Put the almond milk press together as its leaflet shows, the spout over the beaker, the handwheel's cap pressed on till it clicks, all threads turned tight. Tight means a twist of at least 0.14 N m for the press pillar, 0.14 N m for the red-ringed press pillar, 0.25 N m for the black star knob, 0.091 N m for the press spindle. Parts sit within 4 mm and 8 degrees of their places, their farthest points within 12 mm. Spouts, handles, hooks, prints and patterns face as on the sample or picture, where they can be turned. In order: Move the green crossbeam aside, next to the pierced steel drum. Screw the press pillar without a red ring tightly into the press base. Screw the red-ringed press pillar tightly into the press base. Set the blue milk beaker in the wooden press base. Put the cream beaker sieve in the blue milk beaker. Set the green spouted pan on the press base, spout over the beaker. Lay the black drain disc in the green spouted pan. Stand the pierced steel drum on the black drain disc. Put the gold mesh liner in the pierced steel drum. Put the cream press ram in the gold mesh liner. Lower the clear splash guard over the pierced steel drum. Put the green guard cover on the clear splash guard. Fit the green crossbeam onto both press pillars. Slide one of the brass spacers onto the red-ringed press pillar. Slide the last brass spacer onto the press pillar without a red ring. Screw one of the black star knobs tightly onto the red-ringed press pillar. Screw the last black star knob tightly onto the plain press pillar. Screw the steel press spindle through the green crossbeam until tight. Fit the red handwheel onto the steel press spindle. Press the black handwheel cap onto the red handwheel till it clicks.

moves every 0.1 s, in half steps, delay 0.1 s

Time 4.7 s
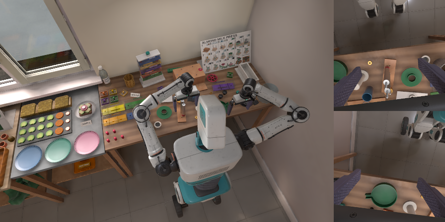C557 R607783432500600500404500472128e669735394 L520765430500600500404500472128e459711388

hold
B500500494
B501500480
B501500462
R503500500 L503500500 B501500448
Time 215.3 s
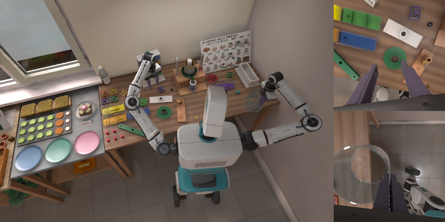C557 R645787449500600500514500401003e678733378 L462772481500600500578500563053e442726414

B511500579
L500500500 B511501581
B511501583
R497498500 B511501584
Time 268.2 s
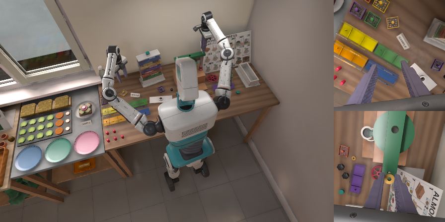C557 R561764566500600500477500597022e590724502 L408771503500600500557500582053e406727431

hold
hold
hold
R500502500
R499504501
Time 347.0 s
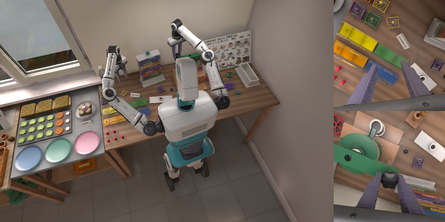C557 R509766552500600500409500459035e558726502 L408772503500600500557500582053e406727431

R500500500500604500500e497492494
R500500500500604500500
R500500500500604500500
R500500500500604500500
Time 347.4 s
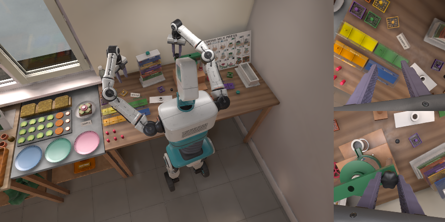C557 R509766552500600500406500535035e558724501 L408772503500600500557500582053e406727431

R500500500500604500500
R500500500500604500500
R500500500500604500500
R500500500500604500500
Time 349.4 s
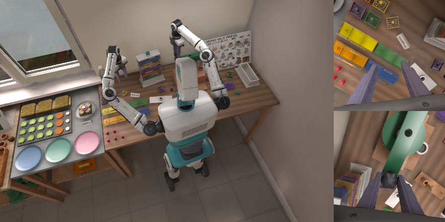C557 R509766552500600500541500409035e557720498 L408771503500600500557500582053e406726431

R500500500500604500500
R500500500500604500500
R500500500500596500510
R500500500500560500500
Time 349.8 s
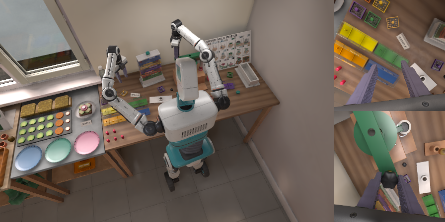C557 R509766552500600500456500410035e556718497 L408772503500600500557500582053e406727431

R500500500500522500500
hold
hold
hold
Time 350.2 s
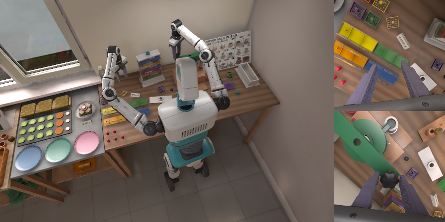C557 R509766552500600500440500420045e556718497 L408772503500600500557500582053e406727431

hold
hold
R500500500500456500500
R500500500500412500500
R500500500500398500500
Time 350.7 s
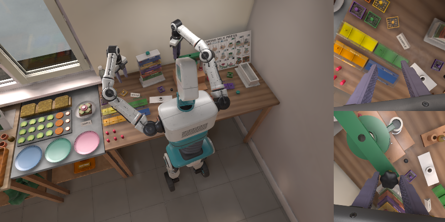C557 R509766552500600500460500408045e556719497 L408772503500600500557500582053e406727431

R500500500500396500500
R500500500500396500500e497502500
R500500500500396500500
R500500500500396500500
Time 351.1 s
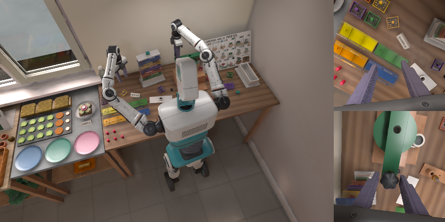C557 R509766552500600499536500407045e557720498 L408772503500600500557500582053e406727431

R500500500500396500500
R501500501500396500500
R500500500501396501500
R500500500501396501500
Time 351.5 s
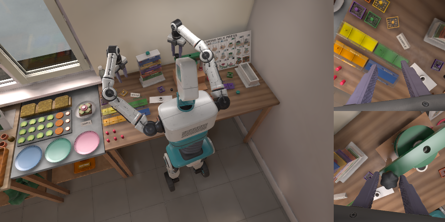C557 R509766552500600499592500460045e556721499 L408772503500600500557500582053e406727431

R500500500500396500500
R500500500500396500500
R500500500500396500500
R500500500500396500500
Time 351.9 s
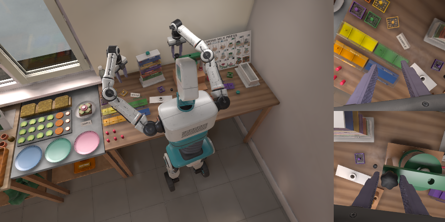C557 R509766552500600500593500537045e558722500 L408772503500600500557500582053e406727431

R500500500500396500500
R500500500500396500500
R500500500500396500500e503498500
R500500500500396500500
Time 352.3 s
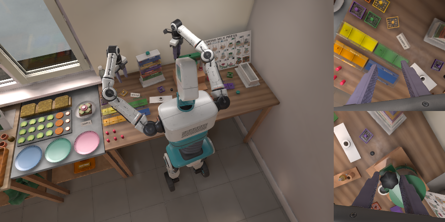C557 R509766552500600500539500592045e558723501 L408772503500600500557500582053e406727431

R500500500500396500500
R500502500500396500500
R500500500500396500500
R500500500499396501500
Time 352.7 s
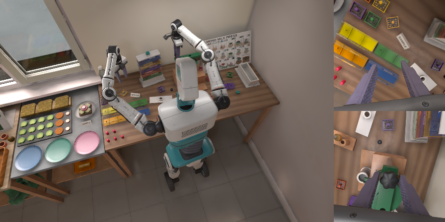C557 R509766552500600500463500593045e558723501 L408772503500600500557500582053e406726431

R500500500500396500500
R500500500500396500500
R500500500500396500500
R500500500500396500500
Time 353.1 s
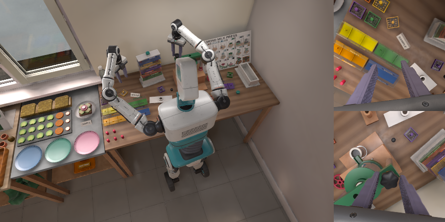C557 R509766552500600500408500539045e559725502 L408772503500600500557500582053e406726431

R500500500500396500500
R500500500500396500500
R500500500500404500500
R500500500500440500500
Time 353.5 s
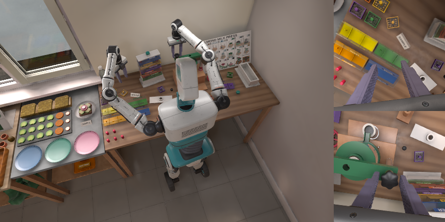C557 R509766552500600500407500463045e559726503 L408772503500600500557500582053e406726431

hold
hold
R500500500500500500485
hold
hold
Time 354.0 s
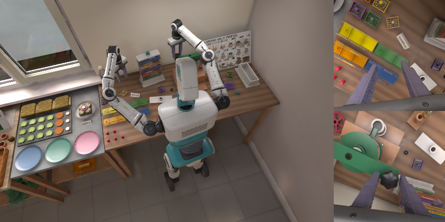C557 R509766552500600500415500447045e559726503 L408772503500600500557500582053e406726431

hold
hold
R500500500
R500500500500500500493
R500500500500500500504
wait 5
R500500500500544500500e497492494
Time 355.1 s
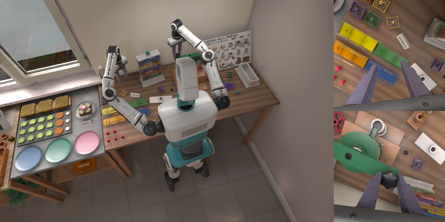C557 R509766552500600500415500447035e558726503 L408772503500600500557500582053e406726431

R500500500500588500500
R500500500500602500500
R500500500500602500500
R500500500500604500500
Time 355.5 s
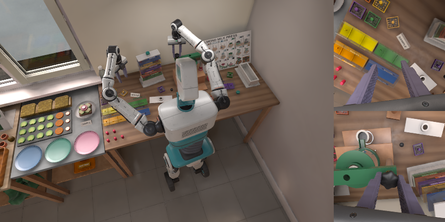C557 R509766552500600500400500506035e558725502 L408772503500600500557500582053e406727431

R500500500500604500500
R500500500500604500500
R500500500500604500500
R500500500500604500500
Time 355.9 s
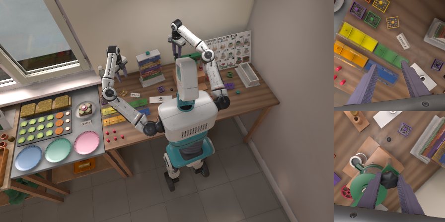C557 R509766552500600500434500575035e559724502 L408772503500600500557500582053e406727431

R500500500500604500500
R500500500500604500500
R500500500500604500500e496490496
R500500500500604500500
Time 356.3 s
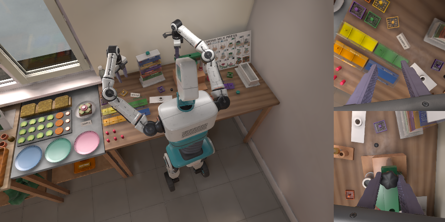C557 R509766552500600500506500600035e559724501 L408772503500600500557500582053e406727431

R500500500500604500500
R500500500500604500500
R500500500500604500500
R500500500500604500500
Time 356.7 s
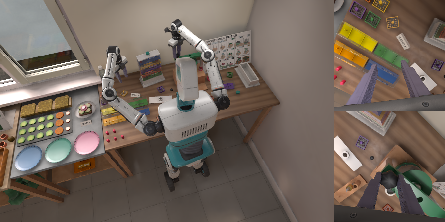C557 R509766552500600500575500566035e558722500 L408772503500600500557500582053e406727431

R500500500500604500500
R500500500500604500500
R500500500500604500500
R500500500500604500500
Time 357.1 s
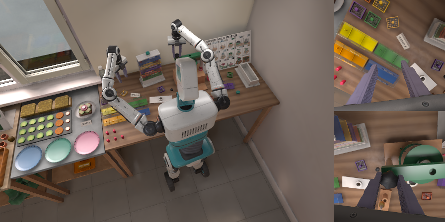C557 R509766552500600500600500494035e558722500 L408772503500600500557500582053e406727431

R500500500500604500500e496490493
R500500500500604500500
R500500500500604500500
R500500500500604500500
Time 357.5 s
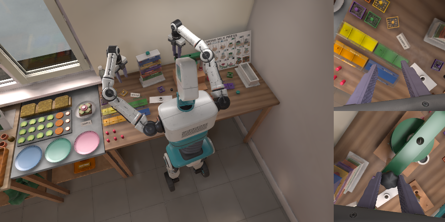C557 R509766552500600500566500425035e557720499 L408772503500600500557500582053e406726431

R500500500500604500500
R500500500500604500500
R500500500500604500500
R500500500500604500500
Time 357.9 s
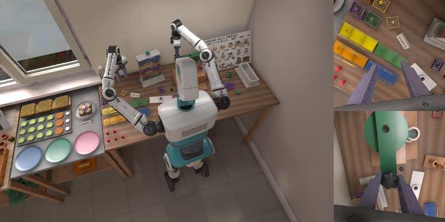C557 R509766552500600500493500400035e557719498 L408772503500600500557500582053e406726431

R500500500500596500510
R500500500500560500500
R500500500500522500500
hold
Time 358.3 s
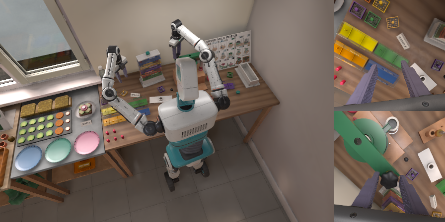C557 R509766552500600500441500419045e556719497 L408772503500600500557500582053e406726431

hold
hold
R500500500500456500500
R500500500500412500500e500500500
R501500501500398500500
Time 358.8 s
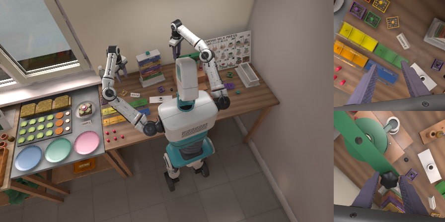C557 R509766552500600500452500412045e556719497 L408772503500600500557500582053e406726431

R500500500500396500500
R500500500500396500500
R500500500500396500500
R500500500500396500500
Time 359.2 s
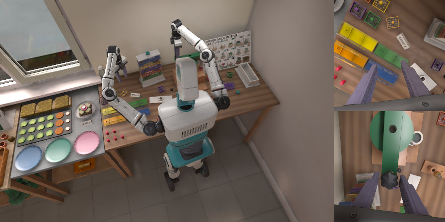C557 R509766552500600499537499407045e557720498 L408772503500600500557500582053e406726431

R500500500500396500500
R500500500500396500500
R500500500501396501500
R500500500501396501500
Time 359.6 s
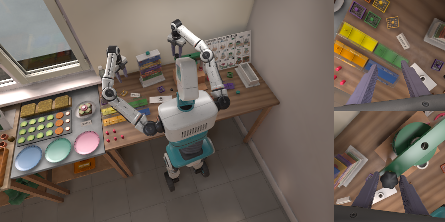C557 R509766552501600500588499452045e557721499 L408772503500600500557500582053e406726431

R500500500500396500500
R500500500500396500500
R499500501500396500500e497502500
R500500500500396500500
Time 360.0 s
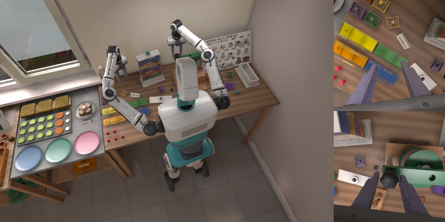C557 R509766552500600500593500537045e558722500 L408772503500600500557500582053e406727431

R500500500500396500500
R500502500500396500500
R501500501500396500500
R500500500500396500500
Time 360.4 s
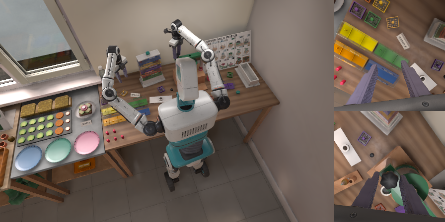C557 R509766552500600500539500592045e559723501 L408772503500600500557500582053e406727431

R500500500500396500500
R500500500500396500500
R500500500500396500500
R500500500500396500500
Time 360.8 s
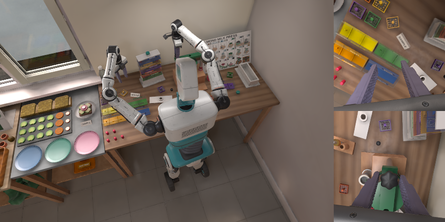C557 R509766552500600500471500596045e559724501 L408772503500600500557500582053e406726431

R500500500500396500500
R500500500500396500500e496498498
R500500500500396500500
R499498499500396500500
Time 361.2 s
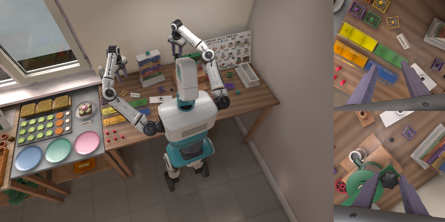C557 R509767552500600500412500547045e559725502 L408772503500600500557500582053e406727431

R500500500500396500500
R500502500500396500500
R500500500500404500500
R500500500500440500500
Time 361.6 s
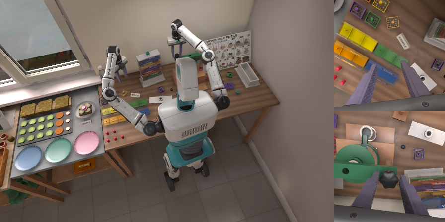C557 R509766552500600500404500471045e559726502 L408772503500600500557500582053e406727431

hold
hold
R500500500501500499485
hold
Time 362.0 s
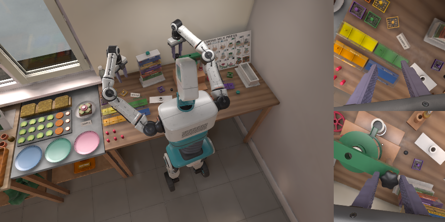C557 R509766552500600500415500447045e558726502 L408772503500600500557500582053e406727431

R500500500500500500500
hold
hold
hold
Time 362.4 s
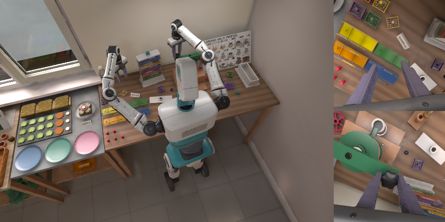C557 R509766552500600500416500446035e558726502 L408772503500600500557500582053e406727431

hold
R500500500500500500493
R500500500500500500504
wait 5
R500500500500544500500
R500500500500588500500
R500500500500602500500
R500500500500604500500
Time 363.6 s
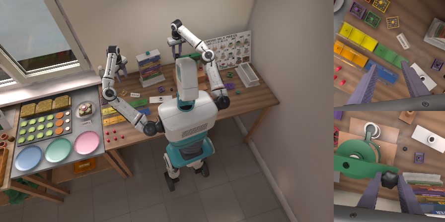C557 R509766552500600500403500476035e558726502 L408772503500600500557500582053e406727431

R500500500500604500500
R500500500500604500500
R500500500500604500500e502490496
R500500500500604500500
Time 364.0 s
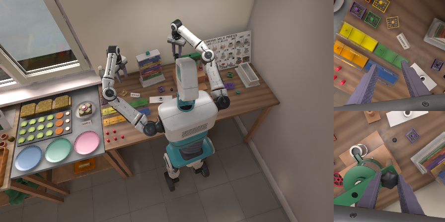C557 R509766552500600500414500552035e558725502 L408772503500600500557500582053e406727431

R500500500500604500500
R500500500500604500500
R500500500500604500500
R500500500500604500500
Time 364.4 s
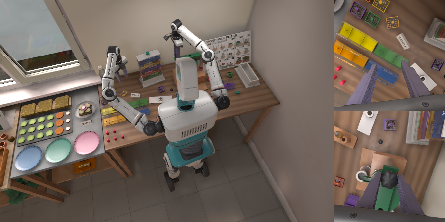C557 R510766552500600500476500597035e558724501 L408772503500600500557500582053e406726431

R500500500500604500500
R500500500500604500500
R500500500500604500500
R500500500500604500500e496492493
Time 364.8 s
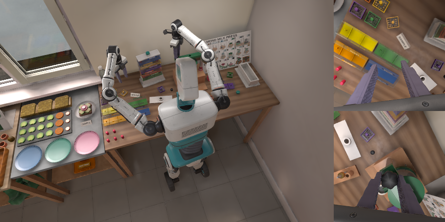C557 R509766552500600500560500580035e559723501 L408772503500600500557500582053e406726431

R500500500500604500500
R500500500500604500500
R500500500500604500500
R500500500500604500500
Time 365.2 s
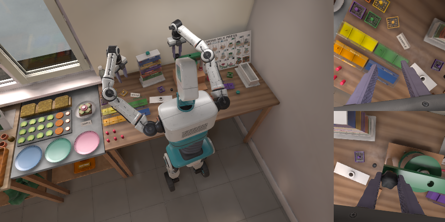C557 R509766552500600500597500524035e558722500 L408772503500600500557500582053e406727431

R500500500500604500500
R500500500500604500500
R500500500500604500500
R500500500500604500500
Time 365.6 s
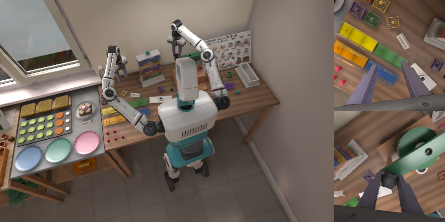C557 R509767552500600500585500448035e558721499 L408772503500600500557500582053e406727431

R500500500500604500500e495490494
R500500500500604500500
R500500500500604500500
R500500500499604499500
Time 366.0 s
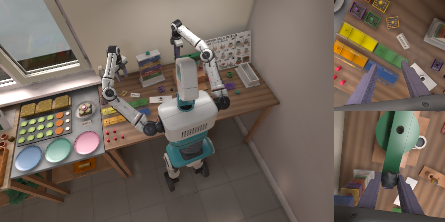C557 R509767552500600500523500403035e557719498 L408772503500600500557500582053e406726431

R500500500500604500500
R501500499500596500510
R500500500500560500500
R500500500500522500500
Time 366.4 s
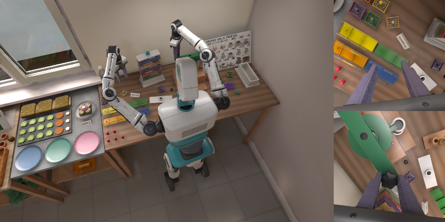C557 R509767552500600500449500414035e557718497 L408772503500600500557500582053e406727431

hold
hold
hold
hold
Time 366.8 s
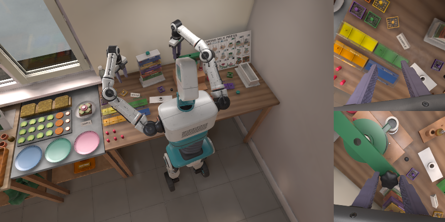C557 R509767552500600500441500419045e557718497 L408772503500600500557500582053e406727431

hold
R500500500500456500500
R500500500500412500500
R500500500500398500500
R500500500500396500500
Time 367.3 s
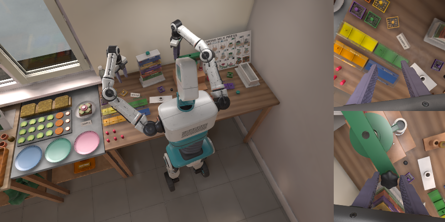C557 R509767552500600500470500405045e557719498 L408772503500600500557500582053e406727431

R501500501500396500500e499502501
R501500501500396500500
R500500500500396500500
R500502500500396500500
